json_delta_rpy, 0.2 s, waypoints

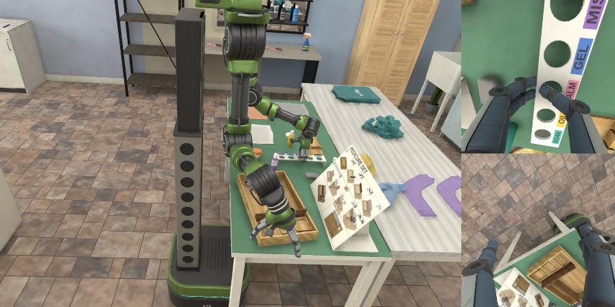R 208 -621 1076, 0 0 -100, -88 47 0, 126, tips 0 -75 146, 12 74 147, -12 74 147. L 481 163 867, 1 -11 -99, -1 99 -11, 0, tips 0 8 144, 12 -8 146, -12 -8 146. Base. Camera 10 -1308 1866, 4 83 -56, 100 -1 7

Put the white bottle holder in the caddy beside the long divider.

{"right": {"position": {"x": 0.2, "y": -0.4, "z": -0.3}, "rotation": {"roll": 0.0, "pitch": 0.1, "yaw": 0.7}}, "left": {"position": {"x": -0.8, "y": 0.5, "z": 11.7}, "rotation": {"roll": 0.0, "pitch": 0.1, "yaw": 0.2}, "thumb": {"thumb_x": 0.0, "thumb_y": -25.5, "thumb_z": -15.6}, "index": {"index_x": 0.0, "index_y": 21.7, "index_z": -11.4}, "middle": {"middle_x": 0.0, "middle_y": 21.0, "middle_z": -10.9}}, "base": {"forward": 0.4, "left": -0.4, "turn_left": 0.1}}
